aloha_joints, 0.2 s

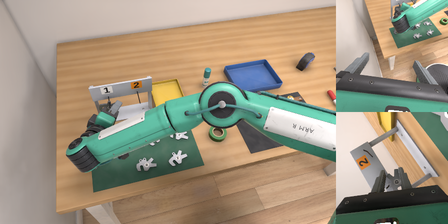R joints 91 -14 -128 44 -123 105 -129, 769 -66 102, 40 -87 -29, 17 38 -91, 32. L joints 47 60 -20 108 96 -80 149, 598 324 255, 41 -62 -67, -89 -45 -13, 110. Torso joints 562. Camera 361 203 735, 35 -47 -81, -78 -63 3
[0.821, 1.041, -0.348, 1.877, 1.673, -1.401, 2.600, 1.00, 1.582, -0.240, -2.232, 0.769, -2.150, 1.839, -2.255, 0.29, 0.562]

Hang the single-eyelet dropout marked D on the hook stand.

[0.821, 1.041, -0.348, 1.877, 1.673, -1.401, 2.600, 1.00, 1.583, -0.240, -2.232, 0.770, -2.150, 1.839, -2.255, 0.47, 0.562]
